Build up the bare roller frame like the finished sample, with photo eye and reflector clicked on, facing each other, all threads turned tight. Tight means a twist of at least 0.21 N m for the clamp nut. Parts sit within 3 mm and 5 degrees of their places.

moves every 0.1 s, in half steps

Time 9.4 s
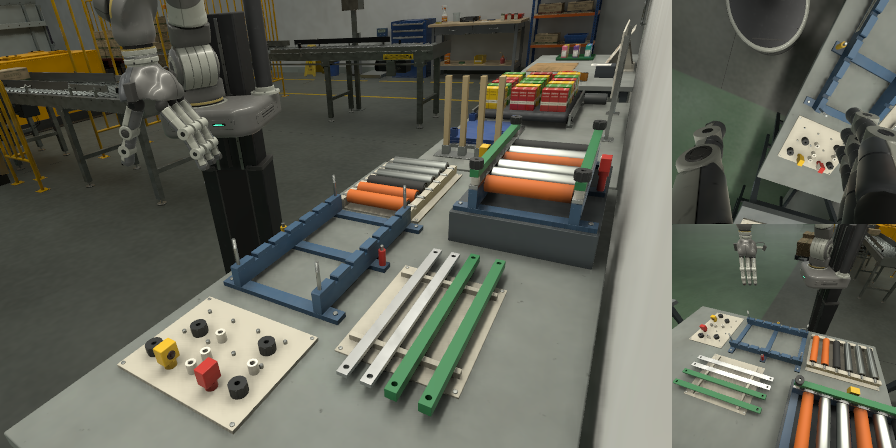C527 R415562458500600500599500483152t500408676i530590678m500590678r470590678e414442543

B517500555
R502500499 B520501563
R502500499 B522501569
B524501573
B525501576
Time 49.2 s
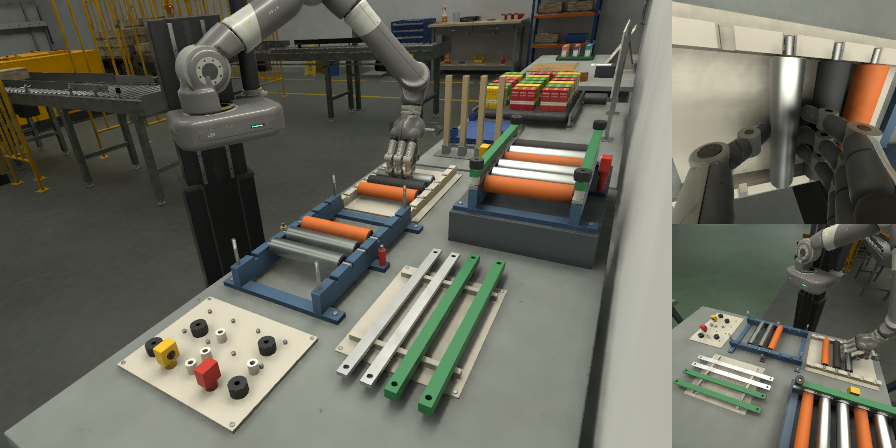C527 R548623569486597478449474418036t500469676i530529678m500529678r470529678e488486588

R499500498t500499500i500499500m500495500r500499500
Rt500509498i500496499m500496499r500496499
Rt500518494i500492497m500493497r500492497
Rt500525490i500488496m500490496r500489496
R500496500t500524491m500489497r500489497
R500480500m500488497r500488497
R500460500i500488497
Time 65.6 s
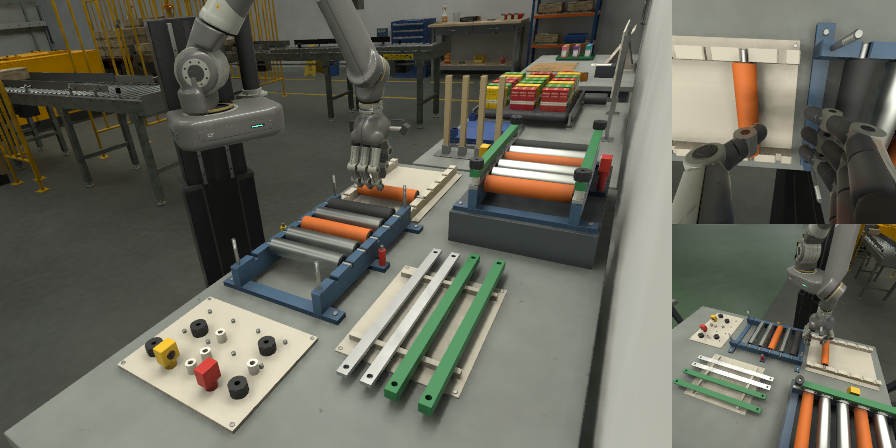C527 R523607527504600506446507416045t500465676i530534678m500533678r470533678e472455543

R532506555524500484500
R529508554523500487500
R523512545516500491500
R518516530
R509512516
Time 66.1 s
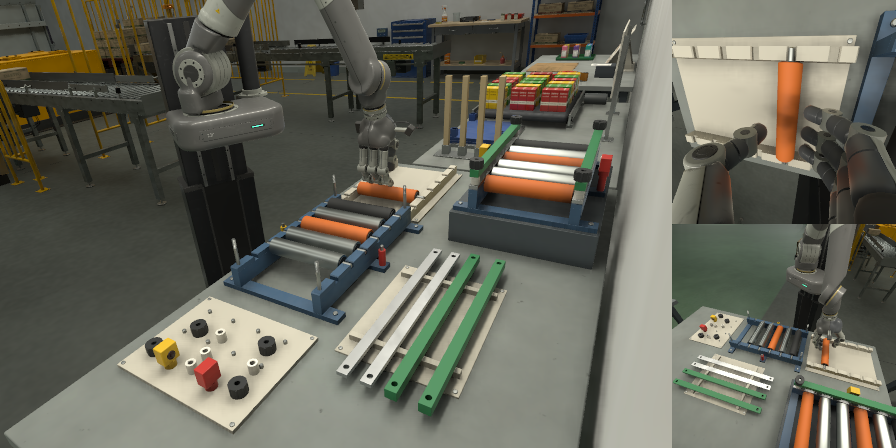C527 R530610540513597521448525418045t500465676i530534678m500533678r470533678e473457535

hold
hold
hold
R498520501
R498540501
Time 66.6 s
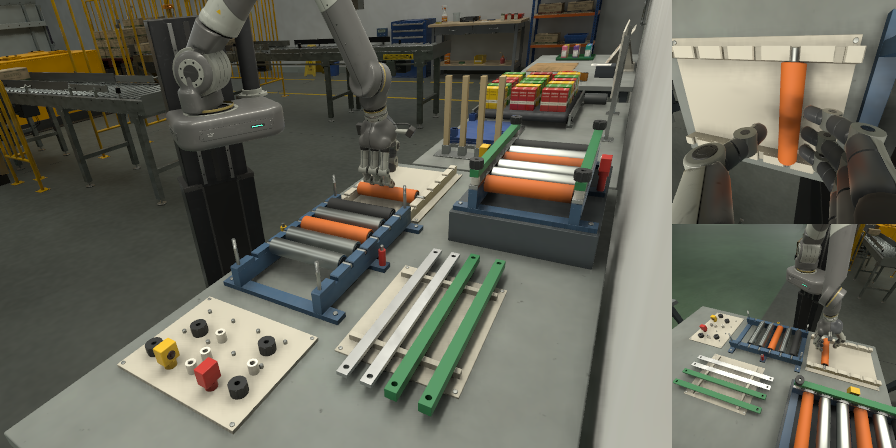C527 R530612541514597521448525418045t500465676i530534678m500533678r470533678e475458534

R499546498
R500544500
R498536501
R498526501
R499512498
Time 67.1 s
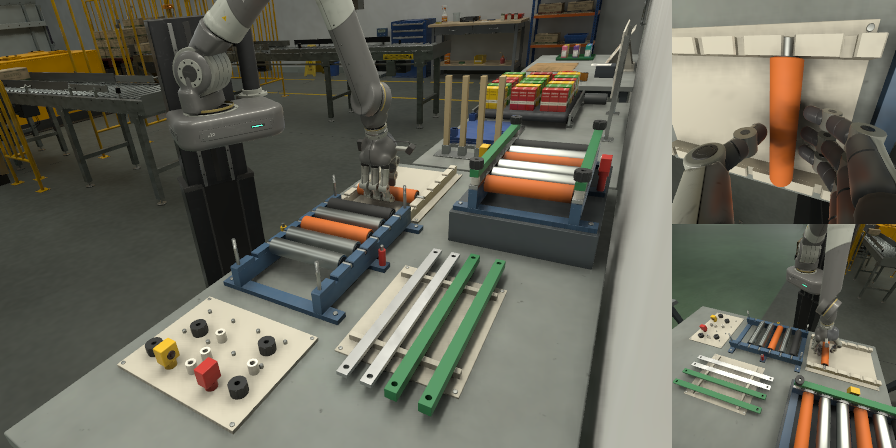C527 R530623541513597522448525418045t500465676i530534678m500533678r470533678e481466529

hold
hold
hold
Rt500504500i500495500m500496500r500495500
Rt500509500m500495500
Rt500504500i500495500m500495500r500495500
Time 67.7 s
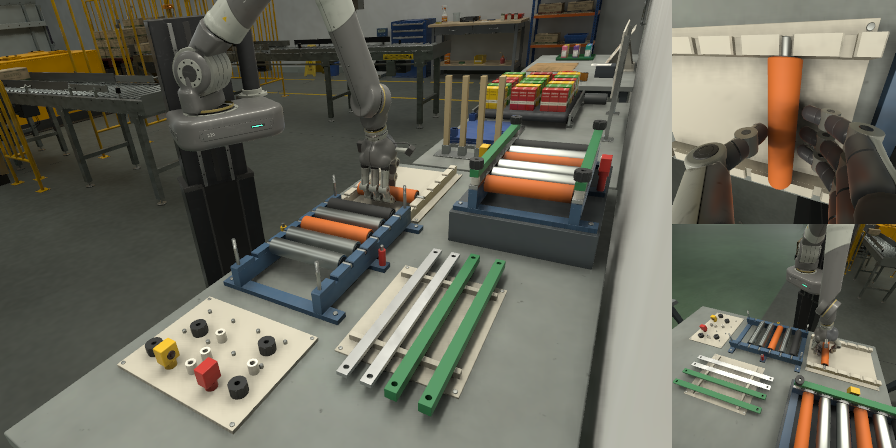C527 R530623541514597521448525418042t500466676i530532678m500532678r470531678e482466528

Rt500499500i500494500m500495500r500495500
Ri500495500m500495500r500499500
Rt500505499i500498499m500498499r500498499
Rt500516496i500496498m500496498r500495498
Rt500525492i500493497m500493497r500490497
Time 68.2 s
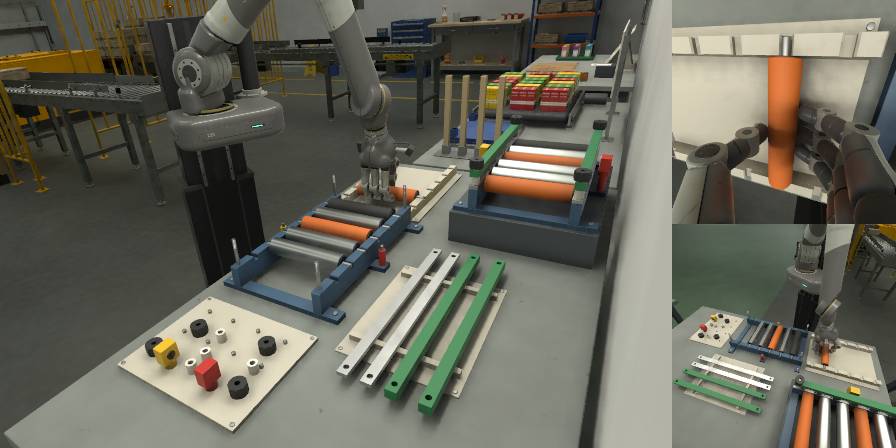C527 R530623541514597521448525418036t500467676i530527678m500527678r470527678e482466528

R500496500t500525491i500490497m500490497r500488497
R500480500t500523492i500488497m500488497
R499458498r500487496
R496434495
R492418488r500486496
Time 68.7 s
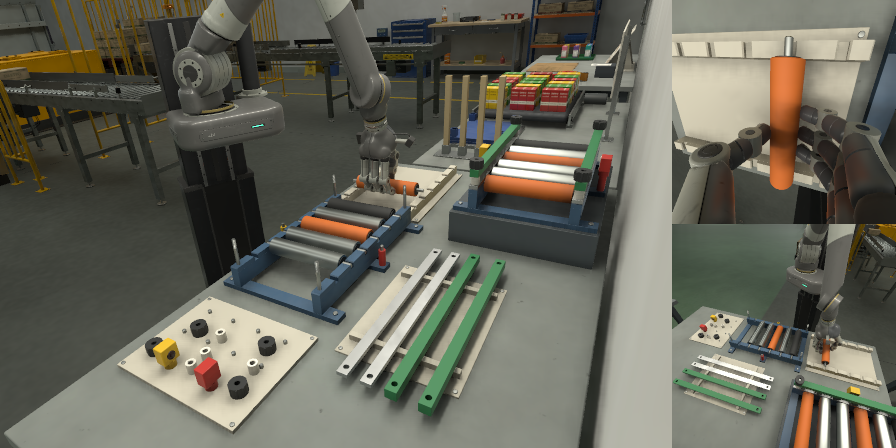C527 R530615540514597521448526419033t500471675i530528678m500528678r470528678e476460532

R483412472500498500500
R473412454
R461426437
R455444422
R450464413
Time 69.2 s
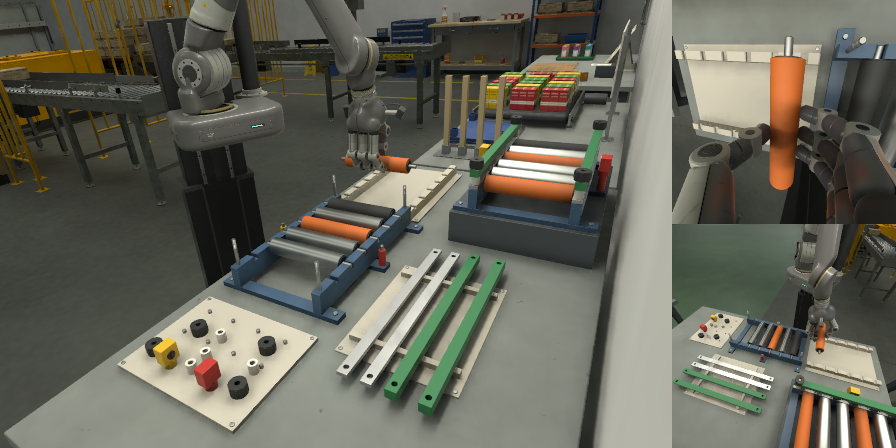C527 R522595527514597521449526418033t500471675i530528678m500528678r470528678e458447533

R448478407500500500500
R446488406
R446494406
R446498406500500500500
R446500406
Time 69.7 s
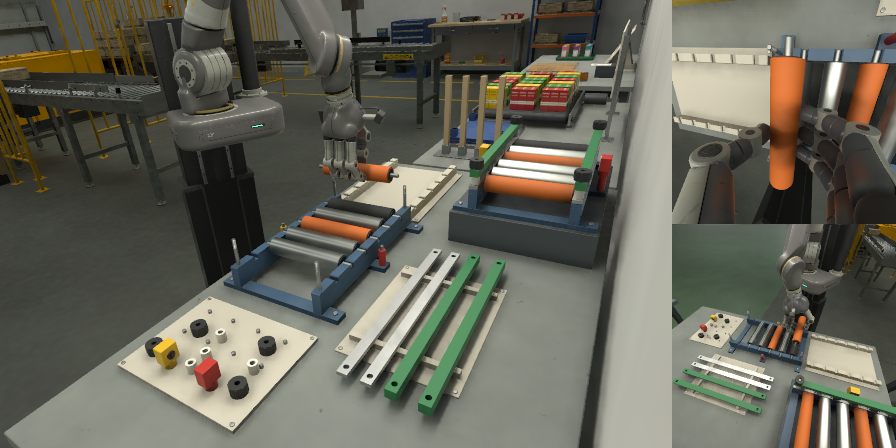C527 R509591504515597522449526418033t500471675i530528678m500528678r470528678e450446524

R446500406
R446500408498500501500
R446498406
R446498408
R446500406499500498500
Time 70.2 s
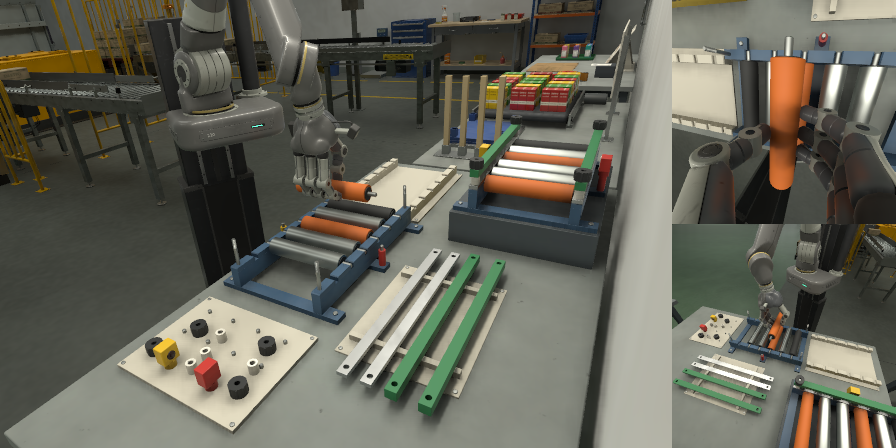C527 R492591476515597521449526418033t500471675i530528678m500528678r470528678e447448514

R446500406
R446504408498502501500
R448510407
R449520411
R450532415
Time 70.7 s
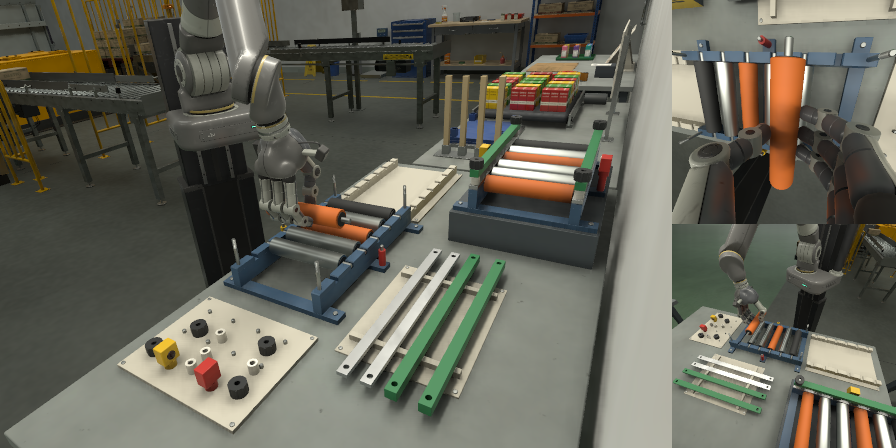C527 R477594451516597521449526418033t500471675i530528678m500528678r470528678e445454500

R456550428497500499500
R468562443
R482558468
R494544487
R500522500
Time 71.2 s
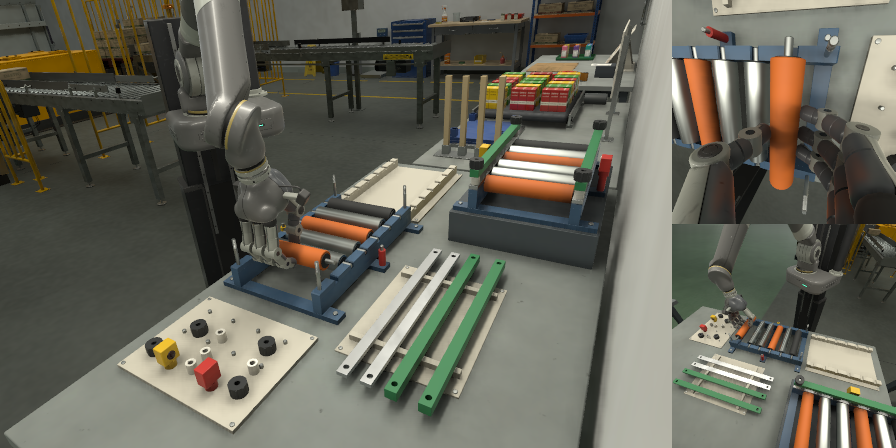C527 R469609438516597521449526418033t500471675i530528678m500528678r470528678e446465485

hold
R500498500500500500500
hold
hold
R501504502
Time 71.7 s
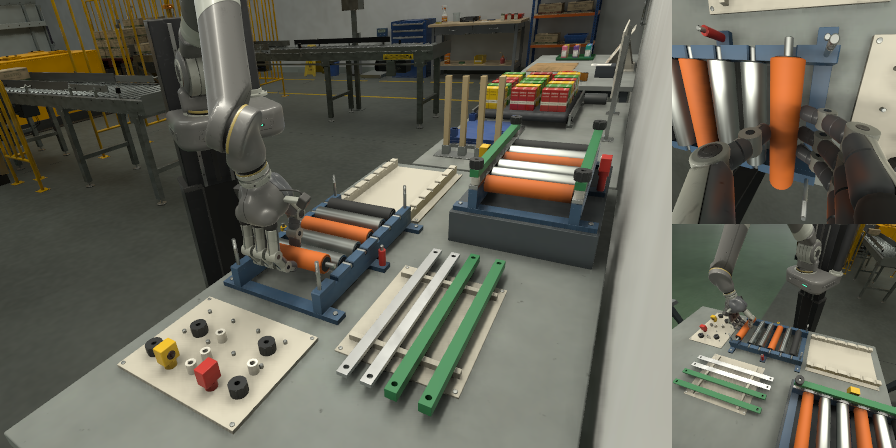C527 R469610438516597520449526418033t500471675i530528678m500528678r470528678e446465485

R501510504
R501514502
R500512500
R496508501
R495506504
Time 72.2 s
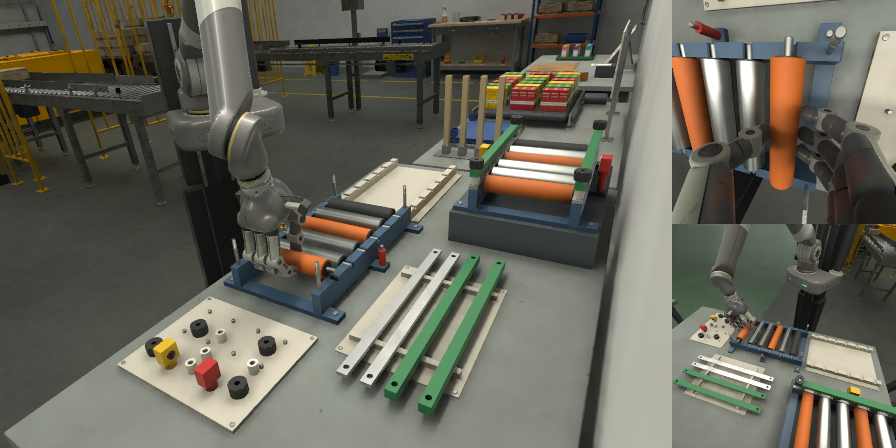C527 R469613438516597520449526418033t500471675i530528678m500528678r470528678e446467483

R497506503501498502500
R500510500501498504500
R502512499503500503500
R502512499
R500512500501500502500
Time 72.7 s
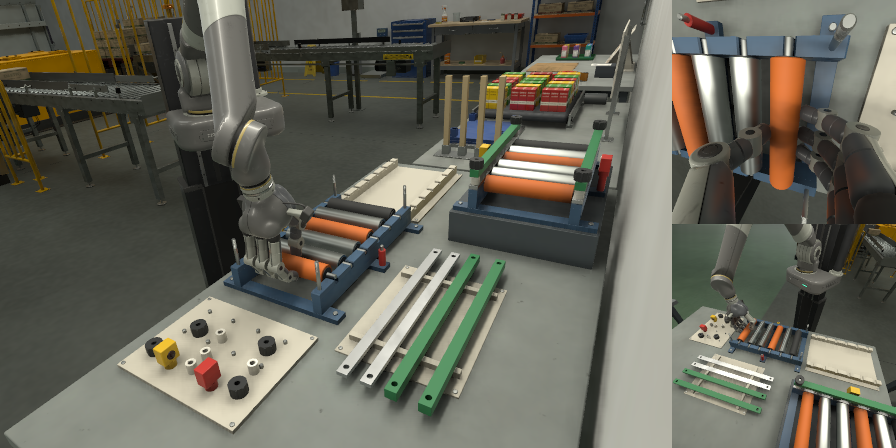C527 R469616439514597522449526418033t500471675i530528678m500528678r470528678e448470481

R500512500
hold
R499500498
hold
hold
R500500500t500511497i500493498m500494498r500493498
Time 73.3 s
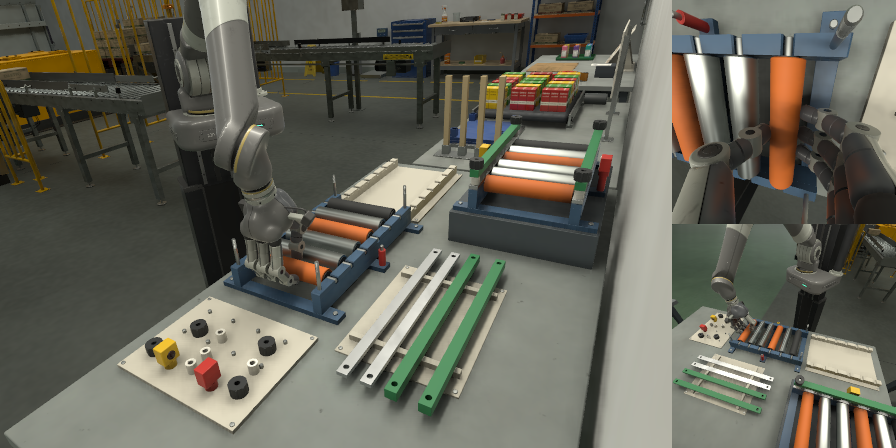C527 R469618439513597522449526418033t500471675i530528678m500528678r470528678e449471481

Rt500499500i500499500m500499500r500499500
Rt500499500i500502500m500502500r500502500
Rt500498500i500503500m500503500r500503500
Rt500497500i500504500m500504500r500504500
Rt500497500i500504500m500504500r500504500
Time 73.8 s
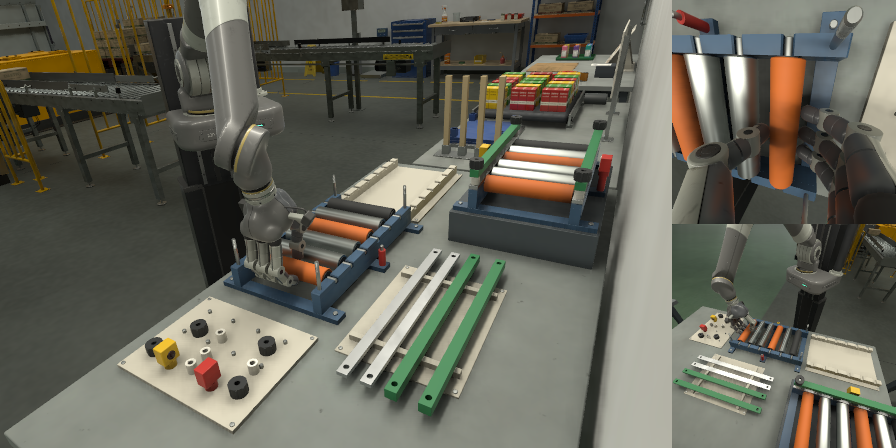C527 R469618439513597522449526418039t500468676i530531678m500531678r470530678e449471481

Rt500497500
hold
hold
Rt500499500
R500488500t500498500
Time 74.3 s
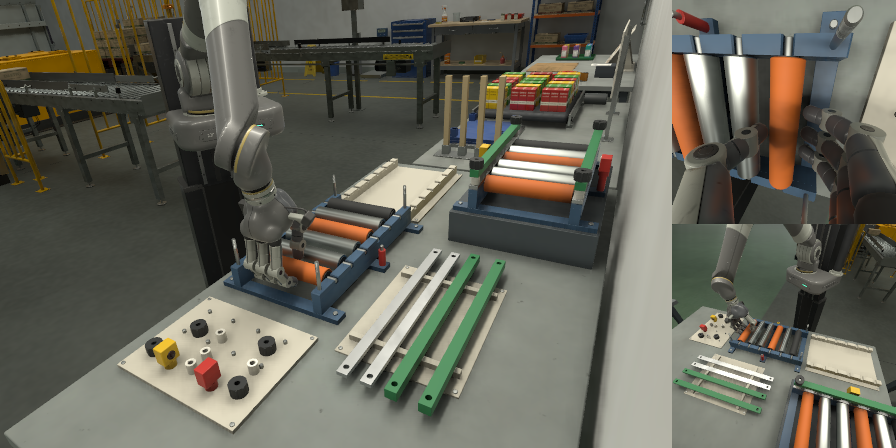C527 R469618439513597522449526418044t500466676i530533678m500533678r470533678e449471481

R500468500
R502444499500502500500t500499500
R506428498501504502500
R525422492500516506500
R553428481500538513500
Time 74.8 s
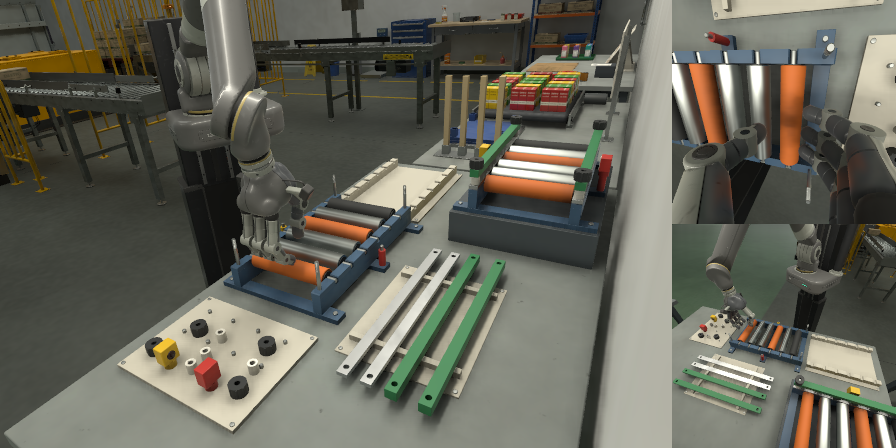C527 R471602438513597521443524421045t500465676i530533678m500533678r470533678e448463489

R577448472502556518500
R592472465501566523500
R595492462498572521500
R597502463496574520500
R596510464494576521500
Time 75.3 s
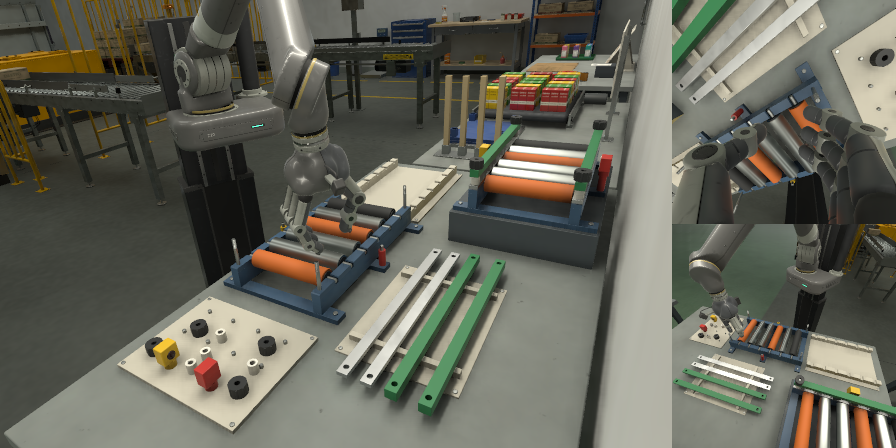C527 R495595428505599514405509471045t500465676i530533678m500533678r470533678e467470496

R596518464491576519500
R592530465490574516500
R584544467488574514500
R569562472487568512500
R554580479490554509500
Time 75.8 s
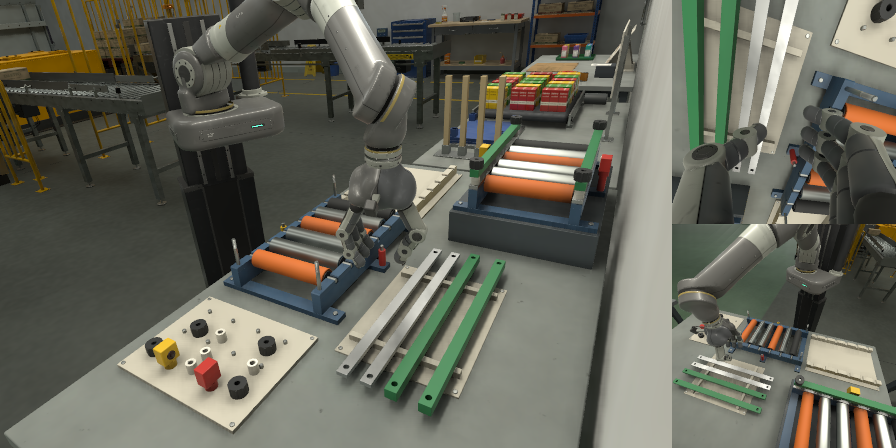C527 R518605419495600506408493539045t500465676i530533678m500533678r470533678e487494497

R534580487493534504500
R514564491496516499500
R503538495497504499500
R497516499
hold
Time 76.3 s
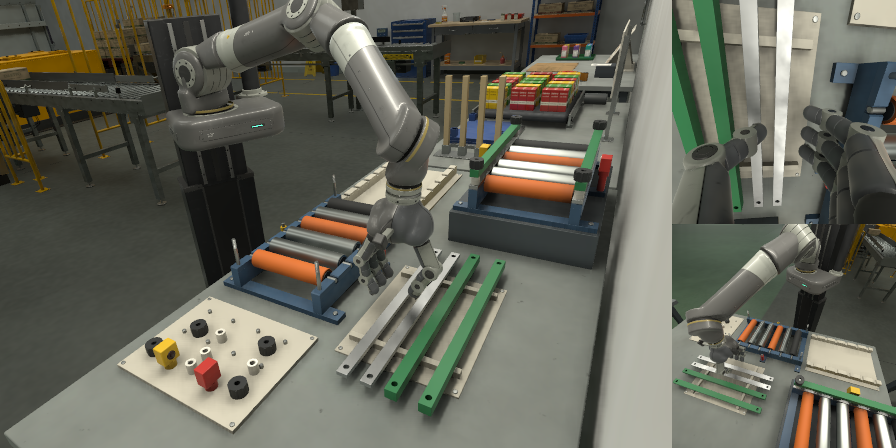C527 R523619417493600504416492554045t500465676i530533678m500533678r470533678e491507495

hold
hold
R499514498t500505500i500494500m500495500r500495500
R499528498
R496530499m500495500r500495500
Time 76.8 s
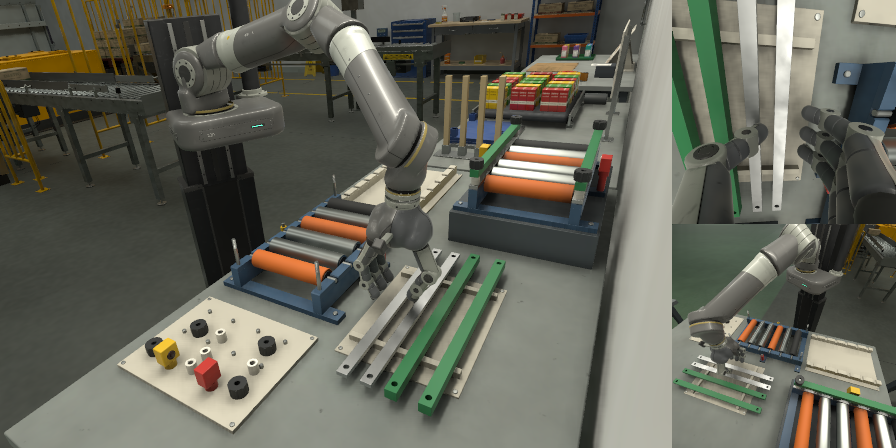C527 R523622417494600504416493553039t500467676i530530678m500530678r470530678e492508495

R492524502t500504500i500495500m500495500r500495500
R491518505t500504501m500496500r500496500
R494514506t500504499i500496499m500497499r500497499
R493508504t500506499i500496499m500497499r500497499
R491506505t500507498i500495499m500496499r500496499
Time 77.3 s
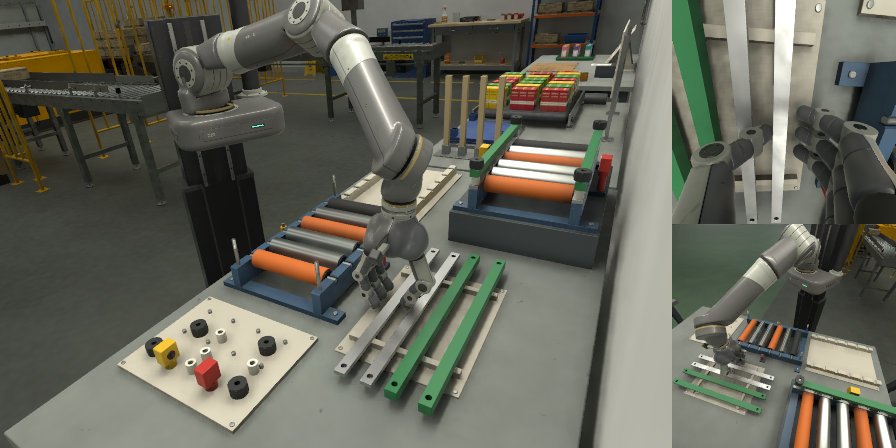C527 R521626418494600504416493553029t500473675i530525678m500525678r470525678e492509495

Rt500507498m500496499r500496499
Rt500498502i500502501m500500501r500501501
Rt500496502i500503501m500502501r500502501
Rt500495502
Rt500503500i500496500m500497500r500496500
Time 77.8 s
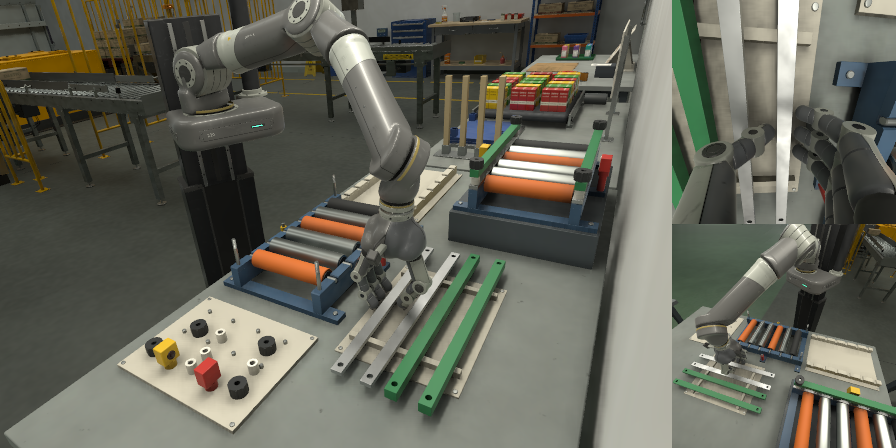C527 R520627418494600504416493553026t500474676i530524678m500524678r470524678e492509495

Rt500505500i500495500m500495500r500495500
Ri500494500r500495500
Rt500505500i500495500m500495500r500495500
Rt500501500i500495500m500495500r500499500
Ri500499500m500499500
Rt500509496i500495498m500497498r500495498
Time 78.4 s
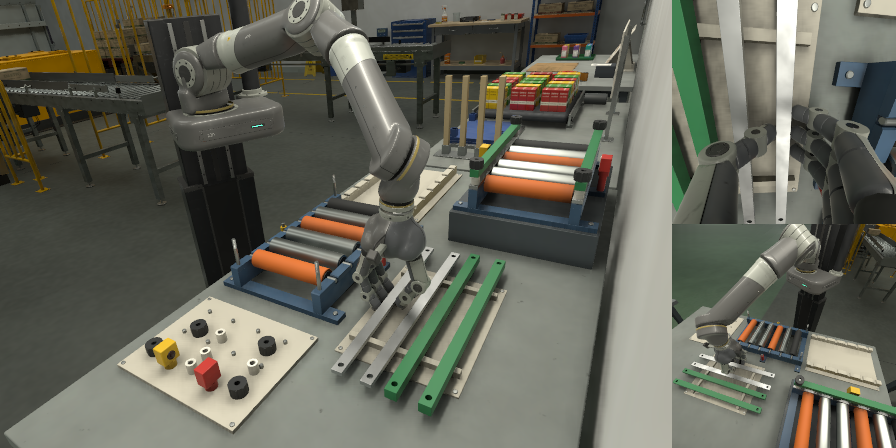C527 R520627418494600504416493553016t500479676i530517678m500518678r470519678e492509495

Rt500518493i500492497m500493497r500491497
R500498500t500523490i500489495m500489496r500488496
R500480500i500488495
R498456501t500522490m500489496r500488495
R495430504
R491412511
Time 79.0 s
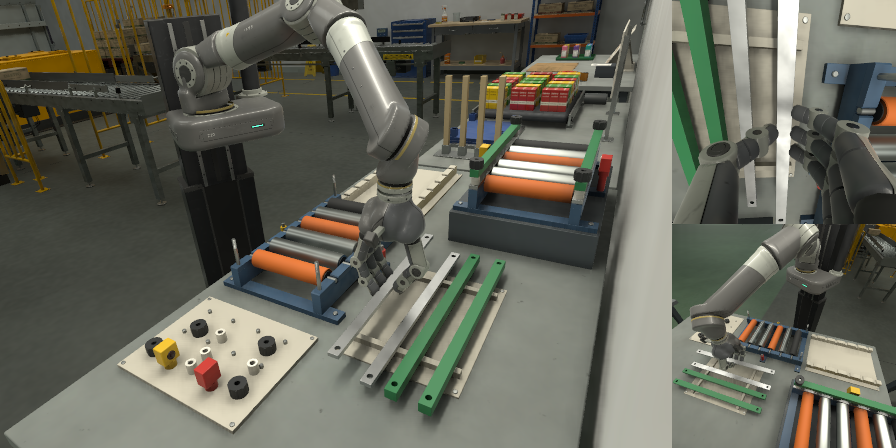C527 R519616419494600503416493553014t500480675i530517678m500518678r470518678e491503497

R482406524500500500500r500488496
R473408540
R458420555
R448436569
R441456579503502503500
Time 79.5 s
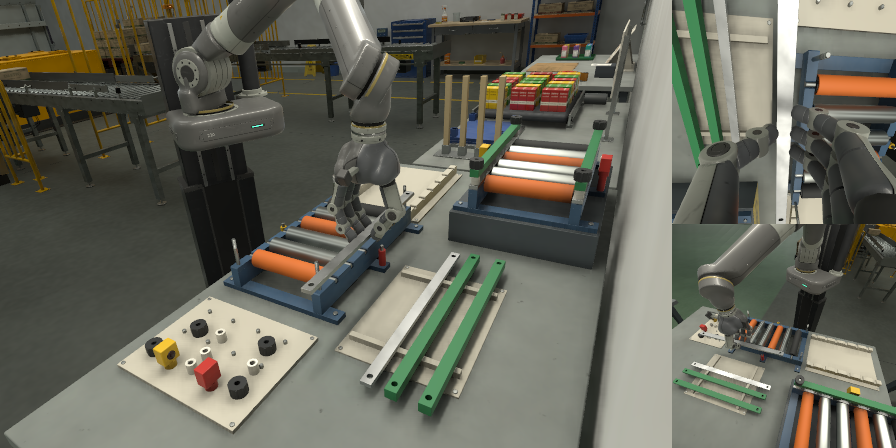C527 R511596430495600503416494553014t500480675i530517678m500518678r470519678e486480511

R436472585
R435486587
R433494588
R433498588
R433500588
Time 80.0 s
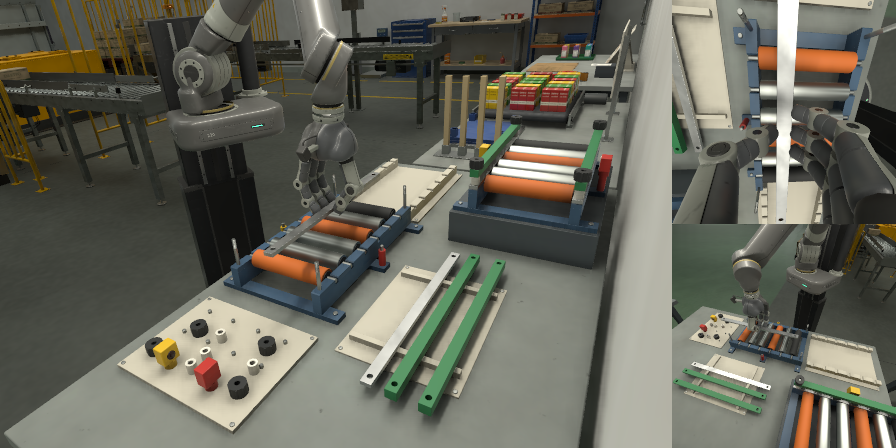C527 R493592454494600504416493554014t500480675i530517678m500518678r470519678e477462527

R433500588501502504500
R434500585
R436504585
R440510577
R457516555
